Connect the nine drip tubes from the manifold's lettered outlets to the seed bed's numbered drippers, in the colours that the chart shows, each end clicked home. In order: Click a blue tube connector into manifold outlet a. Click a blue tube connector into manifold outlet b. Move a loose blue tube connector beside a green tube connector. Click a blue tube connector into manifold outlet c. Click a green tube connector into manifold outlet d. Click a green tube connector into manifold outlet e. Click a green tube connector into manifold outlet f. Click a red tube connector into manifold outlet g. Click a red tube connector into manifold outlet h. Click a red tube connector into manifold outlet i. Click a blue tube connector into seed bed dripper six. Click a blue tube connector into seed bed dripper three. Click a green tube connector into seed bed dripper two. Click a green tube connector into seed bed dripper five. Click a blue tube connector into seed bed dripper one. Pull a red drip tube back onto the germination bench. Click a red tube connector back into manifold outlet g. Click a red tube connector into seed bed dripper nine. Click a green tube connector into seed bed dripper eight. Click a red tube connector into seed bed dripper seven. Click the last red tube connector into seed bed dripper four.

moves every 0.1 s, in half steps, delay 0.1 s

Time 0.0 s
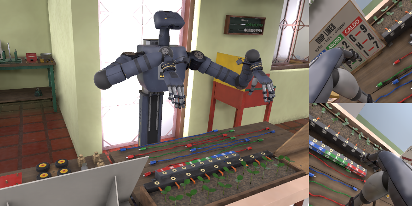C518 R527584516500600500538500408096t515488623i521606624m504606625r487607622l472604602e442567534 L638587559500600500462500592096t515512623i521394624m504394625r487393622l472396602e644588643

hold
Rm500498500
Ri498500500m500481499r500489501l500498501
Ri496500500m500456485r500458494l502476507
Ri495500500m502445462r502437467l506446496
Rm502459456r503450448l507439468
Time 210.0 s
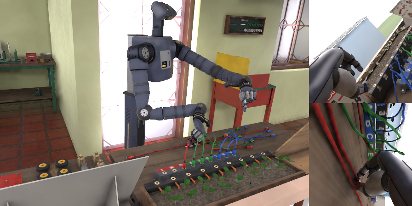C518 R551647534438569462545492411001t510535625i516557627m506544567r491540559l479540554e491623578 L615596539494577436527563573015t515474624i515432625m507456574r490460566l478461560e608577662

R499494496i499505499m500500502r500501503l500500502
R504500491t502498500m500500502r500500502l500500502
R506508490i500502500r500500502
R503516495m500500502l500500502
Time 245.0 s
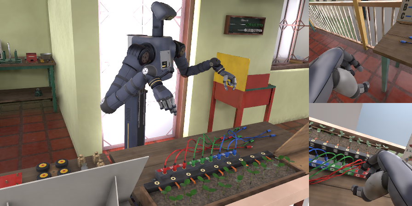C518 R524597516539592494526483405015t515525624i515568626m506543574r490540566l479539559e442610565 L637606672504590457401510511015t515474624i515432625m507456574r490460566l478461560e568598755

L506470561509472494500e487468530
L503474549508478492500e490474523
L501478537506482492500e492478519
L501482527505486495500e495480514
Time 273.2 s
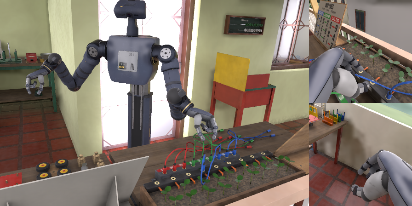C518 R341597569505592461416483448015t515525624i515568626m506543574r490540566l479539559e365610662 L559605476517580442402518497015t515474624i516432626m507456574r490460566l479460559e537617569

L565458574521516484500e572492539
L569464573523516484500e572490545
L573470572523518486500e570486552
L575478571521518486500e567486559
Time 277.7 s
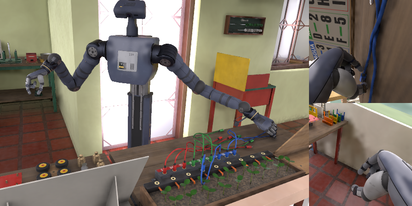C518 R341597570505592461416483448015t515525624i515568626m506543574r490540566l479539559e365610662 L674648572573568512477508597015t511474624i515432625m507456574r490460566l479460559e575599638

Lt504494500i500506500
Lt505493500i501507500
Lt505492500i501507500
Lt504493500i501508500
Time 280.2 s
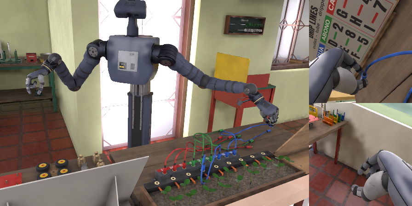C518 R341597569505592461416483448015t515525624i515568626m506543574r490540566l479539559e365610662 L661625557543590504467512594003t515467625i516443626m507455562r490457556l478458551e582589638

L446458429489494528500i502510497
L444462428489496528500t501489497l500500501
L444468428489496528500
L444472428488496526500
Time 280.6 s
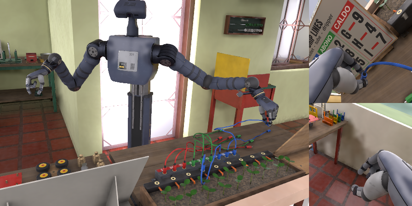C518 R341597569505592461416483448015t515525624i515568626m506543574r490540566l479539559e365610662 L648616541523597497461512591003t514466625i516442627m507455563r490457556l478458551e586588631

L441474427486496526500
L441478427487496528500
L441482427489496528500
L441486427489496528500
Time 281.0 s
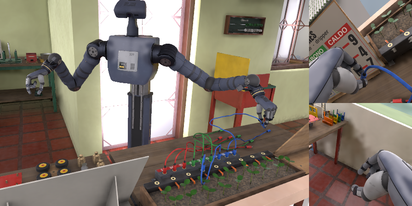C518 R341597569505592461416483448015t515525624i515568626m506543574r490540566l479539559e365610662 L635611524503599488456512589002t513466625i516442627m507455563r490457557l478458552e588588621

L441488427489494528500e507498457
L441492425489494528500e507498457
L441496425488496526500
L441502425488496526500
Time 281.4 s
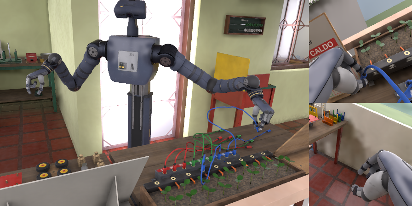C518 R341597569505592461416483448015t515525624i515568626m506543574r490540566l479539559e365610662 L621609507483596479450509586002t513466625i516442627m507455563r490457557l478458552e590588611

L441506425489496528500t502488496i501513496l501500500
L439512427487496528500i501512496
L442522429486494526500t502487496i502514495
L444534430488494526500t503485495i503516494m500500499l500500499
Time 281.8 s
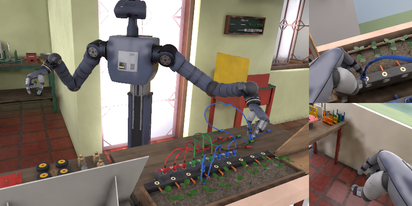C518 R341597569505592461416483448015t515525624i515568626m506543574r490540566l479539559e365610662 L607611490464589470446506584002t513466625i516442627m507455563r490457557l478458552e589590601

L454544442488496526500t503483495i503517494r500500499
L466550459486496526500t503481494i503518493
L479548477488496526500t503480493i503520492
L491540490491496521500
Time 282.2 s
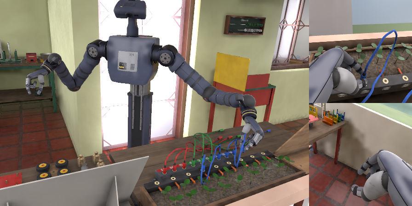C518 R341597569505592461416483448015t515525624i515568626m506543574r490540566l479539559e365610662 L597620479448577462442502582002t513465625i516443626m507455563r490457556l478458551e583596593

L499526498493496512500t504483495i504519493
L500510500t503489497i502514496
Lt503490497i501512496
L500498500500500500500m500500501
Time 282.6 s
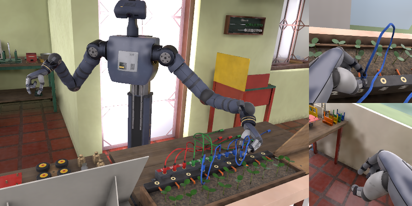C518 R341597569505592461416483448015t515525624i515568626m506543574r490540566l479539559e365610662 L596624478443571458440500580002t513466625i517443627m507455563r490457556l478458551e580600592

Lr500500501l501500501
hold
hold
hold
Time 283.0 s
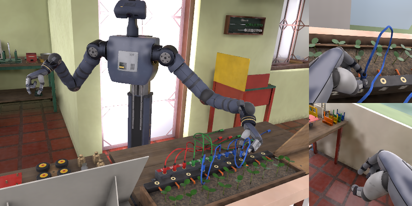C518 R341597569505592461416483448015t515525624i515568626m506543574r490540566l479539559e365610662 L596624478443571458441500580003t513467625i516443626m507455563r490457557l479458551e580600591

hold
hold
L502504499501500498500t501489497
L502506501505500495500
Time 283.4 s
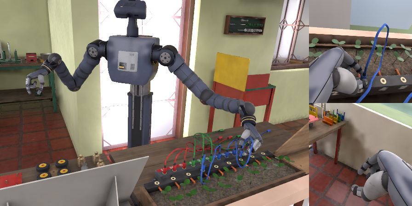C518 R341597569505592461416483448015t515525624i515568626m506543574r490540566l479539559e365610662 L596624478443571458441500580003t513467625i516443626m507455563r490457557l479458552e580600591

L502508501505500495500
L500510500501500498500
L500510500
L500510500498500499500
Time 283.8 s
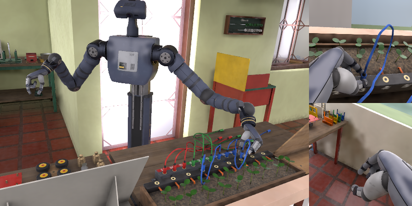C518 R341597569505592461416483448015t515525624i515568626m506543574r490540566l479539559e365610662 L597626478446574460440500580003t513467625i516443626m507455563r490457557l479458552e580600591

hold
Lt500487496i502513495
Lt500485496i503515495r500500499
Lt500483495i503517494m500500499
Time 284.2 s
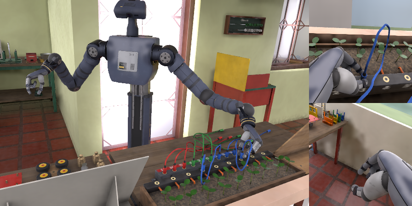C518 R341597570505592461416483448015t515525624i515568626m506543574r490540566l479539559e365610662 L597626478446573459440501580003t513467625i516444626m507455564r490457557l479458552e579600591

Lt500482494i503518493l500500499
Lt501480493i503519492
L500508500t502473489i505526488
L499512502498500499500t504464483i506534481m500500501
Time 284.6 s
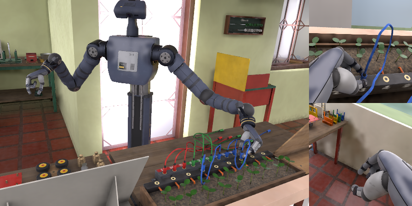C518 R341597570505592461416483448015t515525624i515568626m506543574r490540566l479539559e365610662 L597627478446573459440501580002t513466625i519444626m507455563r490457556l478458551e580600591

L499516502495500497500
L499524502495500495500i506534481
L501526502497500495500m500500499
L501526502
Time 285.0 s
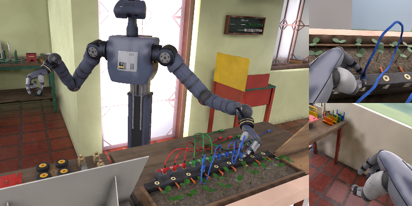C518 R341597570505592461416483448015t515525624i515568626m506543574r490540566l479539559e365610662 L596627478448573455440507580001t511465624i517444626m507455564r490457556l478458551e578602593

hold
hold
hold
hold
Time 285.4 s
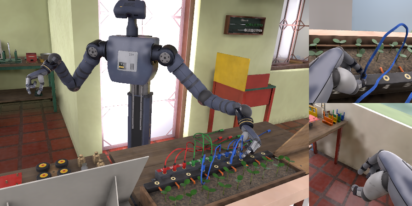C518 R341597570505592461416483448015t515525624i515568626m506543574r490540566l479539559e365610662 L596627478448573455440508580001t511465624i517444626m507455562r490457556l478458551e578603593

L501528498502500499500
L501530498501500498500
L500534500501500498500t507465484
L500538500499500498500
hold
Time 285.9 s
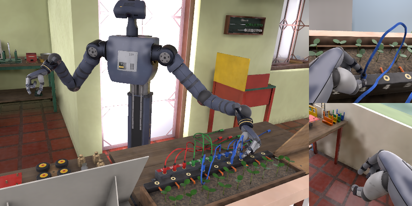C518 R341597570505592461416483448015t515525624i515568626m506543574r490540566l479539559e365610662 L596627479449572453440510580001t512465624i517444626m507455562r490457556l478458551e577603594

hold
hold
L499536498
hold
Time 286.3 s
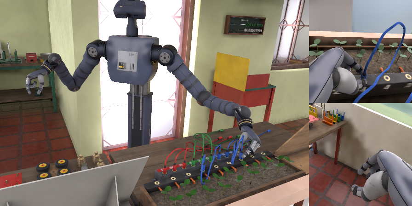C518 R341597570505592461416483448015t515525624i515568626m506543574r490540566l479539559e365610662 L597628479450572452440511579001t513466625i517444626m507455562r490457556l478458551e577604594

hold
hold
hold
hold
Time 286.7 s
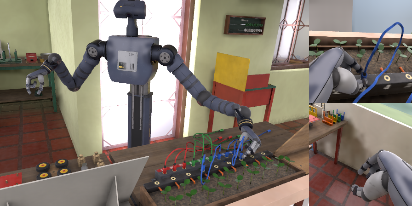C518 R341597570505592461416483448015t515525624i515568626m506543574r490540566l479539559e365610662 L597628478450572452440511579001t514466625i517444626m507455562r490457556l478458551e577604594

hold
hold
hold
L499528498509500502500
L501520496511500503500
